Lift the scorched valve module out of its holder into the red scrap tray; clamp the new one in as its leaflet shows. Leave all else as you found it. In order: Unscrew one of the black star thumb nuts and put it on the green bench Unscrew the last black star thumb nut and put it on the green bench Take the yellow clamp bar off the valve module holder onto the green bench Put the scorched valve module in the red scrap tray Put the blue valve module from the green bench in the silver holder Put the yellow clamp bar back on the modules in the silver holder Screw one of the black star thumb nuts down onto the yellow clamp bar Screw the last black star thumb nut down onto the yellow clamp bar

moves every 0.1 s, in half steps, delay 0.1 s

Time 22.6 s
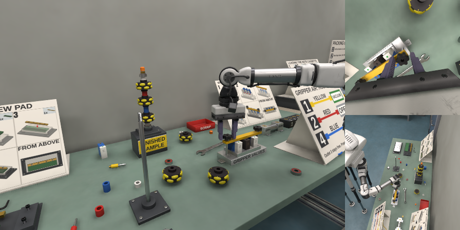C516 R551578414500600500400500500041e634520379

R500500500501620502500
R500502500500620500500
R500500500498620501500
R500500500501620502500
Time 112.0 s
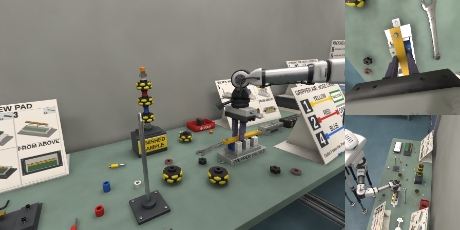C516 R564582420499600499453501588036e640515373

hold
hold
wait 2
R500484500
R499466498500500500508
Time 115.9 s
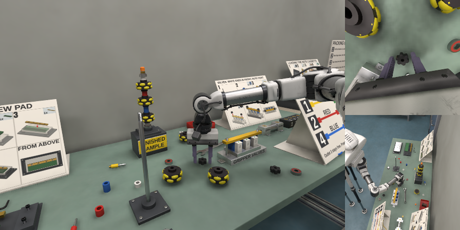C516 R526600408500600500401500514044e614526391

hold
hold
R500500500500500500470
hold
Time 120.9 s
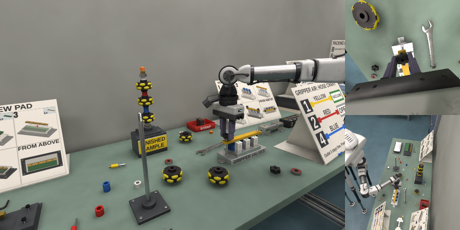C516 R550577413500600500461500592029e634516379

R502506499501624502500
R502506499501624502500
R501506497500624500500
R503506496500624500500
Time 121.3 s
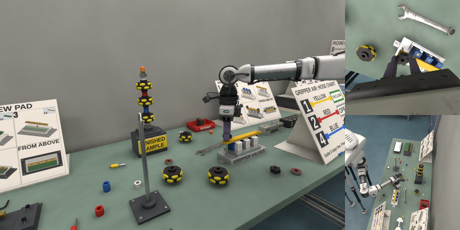C516 R550577414500600500547500588029e634513379

R503506496500624500500
R503506496500624500500e501496497
R501506497500624500500
R500506496500624500500
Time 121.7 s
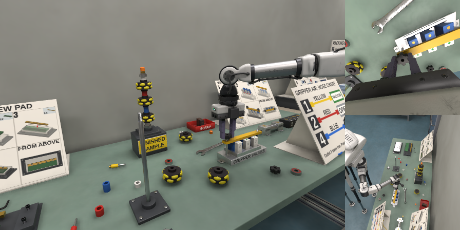C516 R551577414500600500598500518029e633511378

R500506496500624500500
R500506496500624500500
R500506496500624500500
R498506496501616502514
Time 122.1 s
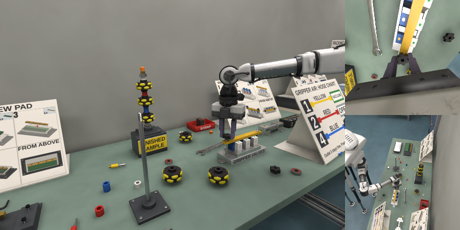C516 R551577414500600500576500435029e633507378

R498506496501574502511e499496498
R498506496500528500500
hold
hold
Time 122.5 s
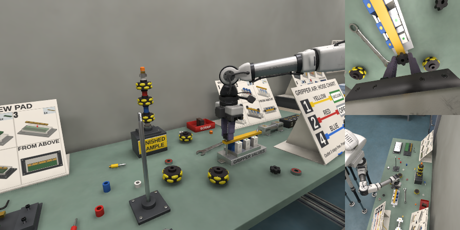C516 R551577413500600500530500405030e633505378

hold
R500500500500492500500
R501500502500452500500
R501498502500408500500
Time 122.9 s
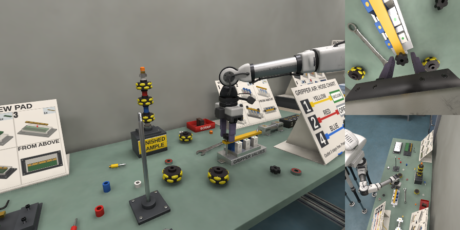C516 R551578413500600500533500405043e633506378

R500498500500386500500
R500500500500380500500
R500500500500380500500
R500500500500380500500
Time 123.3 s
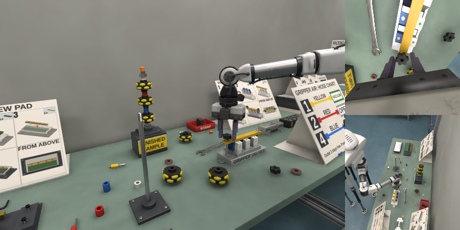C516 R551578413500600500588500453040e633508378

R500500500500380500500
R500500500500380500500
R500500500502382499500
R500500500502382499500e501516502
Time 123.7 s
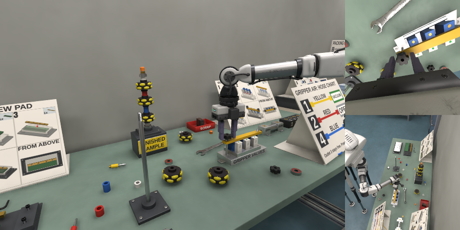C516 R551578413500600500592501538040e634511378

R500498500500380500500
R500498500499380498500
R500500500499380498500
R500500500500380500500
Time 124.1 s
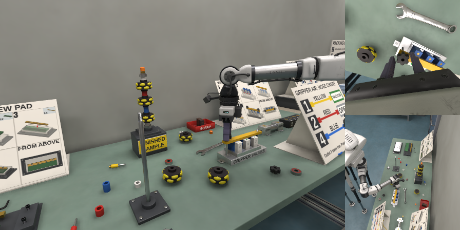C516 R551577413500600500530500595040e634514378

R500500500500380500500
R500500500500380500500
R500500500500380500500
R500500500500380500500
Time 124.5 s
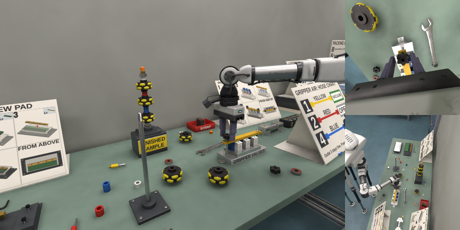C516 R551577413500600500446500584040e634516378

R500500500499380498500e499514503
R500500500501380497500
R500500500500380500500
R500500500500380500500
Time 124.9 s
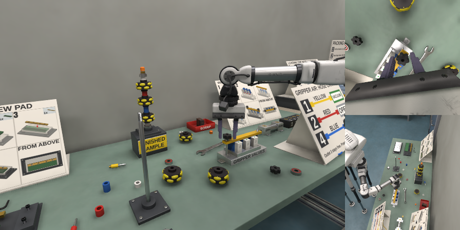C516 R551577413500600500401500512040e634518379

R500500500500380500500
R500500500499388498460
R500500500499430498500
R500500500500474500500
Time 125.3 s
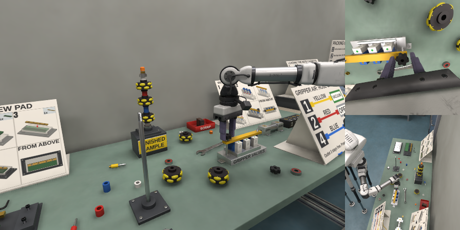C516 R551577413500600500426500433040e634519379

hold
hold
hold
R500500500500508500500
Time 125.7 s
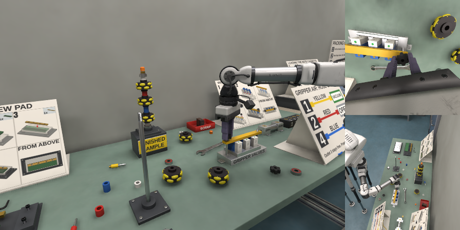C516 R551577413500600500434500425029e634519379

R500500500500550500500
R500500500500594500500
R500500500500618500500e500498500
R500500500501622502500
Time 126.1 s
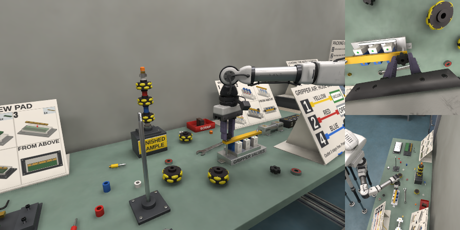C516 R551577413500600500412500452029e634518379

R500500500501622502500
R500500500500622500500
R500500500500622500500
R500500500501622502500e501494497
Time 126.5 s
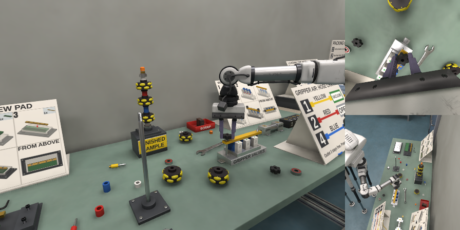C516 R551577413500600500407500538029e634517379

R502500499501622502500
R502500499501624502500
R502500499501624502500e502496499
R502500499501622502500
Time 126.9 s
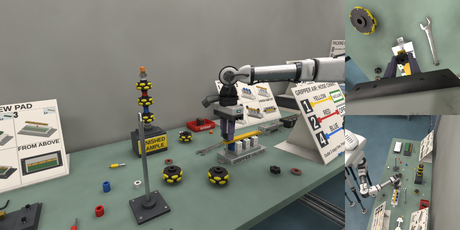C516 R550577413500600500472500596029e634515378

R502500499501622502500
R501500497500622500500
R501500497500622500500
R501500497500622500500
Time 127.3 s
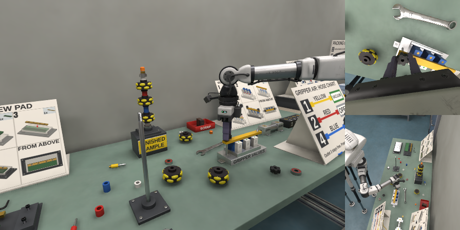C516 R550578414500600500557500582029e634513379

R501500497500622500500
R501500497500622500500e501492497
R501500497500622500500
R501500497500624500500
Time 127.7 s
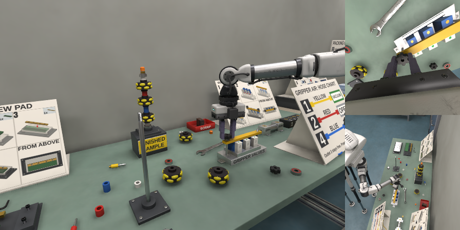C516 R551578414500600500600500496029e633510378

R500500496500624500500
R500500496500622500500
R498500496500622500500
R498500496500614500515e497488499
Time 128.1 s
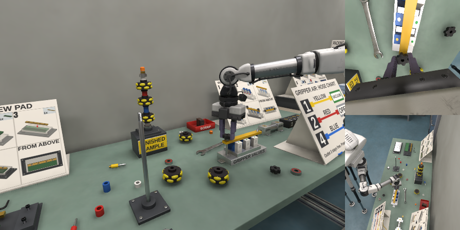C516 R551578414500600500568500427029e633507378

R498500496500572500511
R499500498500528500500
hold
hold
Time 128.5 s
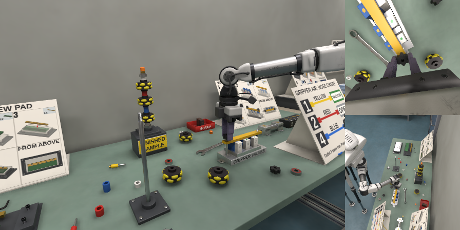C516 R551578413500600500519500402029e633505378

hold
hold
hold
R500500500500450500500
R500500500500402500500
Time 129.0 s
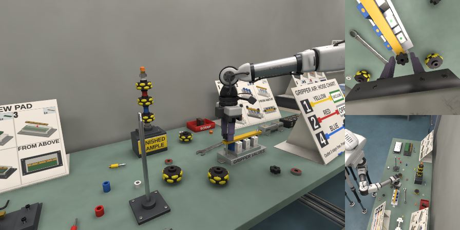C516 R551578413500600500519500402040e633505378

R500500500500382500500
R500500500500380500500
R500500500500380500500
R500500500502380499500
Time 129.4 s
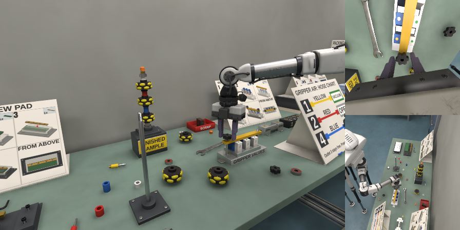C516 R551578413500600500583500444040e633508378

R500500500502380499500
R500500500500380500500
R500500500499382498500e502522504
R500500500500382500500
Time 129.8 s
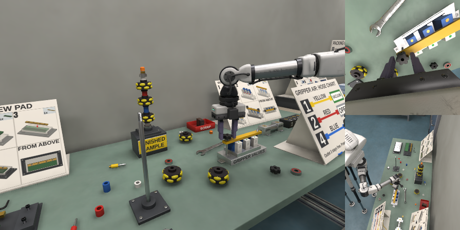C516 R551578413500600500592500538040e634512378

R500500500500380500500
R500500500500380500500
R500500500500380500500
R500500500500380500500
